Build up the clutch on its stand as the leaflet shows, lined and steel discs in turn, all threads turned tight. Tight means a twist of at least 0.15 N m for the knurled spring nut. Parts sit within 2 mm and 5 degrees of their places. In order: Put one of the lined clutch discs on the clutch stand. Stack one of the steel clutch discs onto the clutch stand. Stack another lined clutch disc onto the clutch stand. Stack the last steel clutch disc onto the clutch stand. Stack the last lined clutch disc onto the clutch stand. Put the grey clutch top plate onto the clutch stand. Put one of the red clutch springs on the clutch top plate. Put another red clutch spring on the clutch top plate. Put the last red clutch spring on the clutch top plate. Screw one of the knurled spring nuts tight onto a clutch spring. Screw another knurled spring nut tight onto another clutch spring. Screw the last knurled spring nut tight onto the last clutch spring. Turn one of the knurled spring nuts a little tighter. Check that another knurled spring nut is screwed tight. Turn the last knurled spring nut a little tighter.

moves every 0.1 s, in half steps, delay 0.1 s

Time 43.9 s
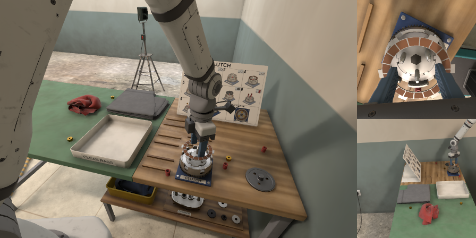C535 R515602352500600500529500404054e474474308

R501528502
R500538500
R500542500
R500534500
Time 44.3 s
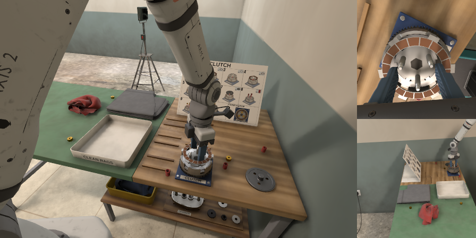C535 R515608352500600499529499404054e476476311

R500524500
R500518500
R500518500
hold
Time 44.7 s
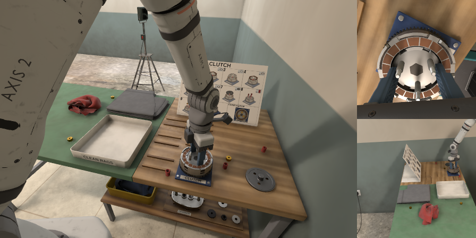C535 R515613352500600500529500404054e478479313

hold
R500506500500500500496
hold
hold
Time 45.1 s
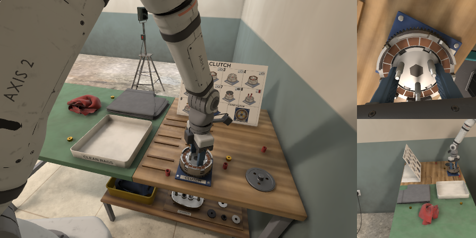C535 R515613352500600500529500404050e479480314

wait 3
R500486500
R500466500
R502448499502496499500
R509444500500492500500
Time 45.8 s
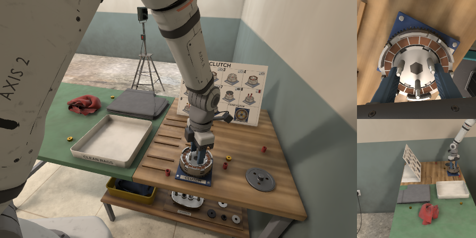C535 R515610352500600500529500404050e477478312

R537454493500484500500
R567468488500476500500
R590482482500470500500
R602492482500468500500
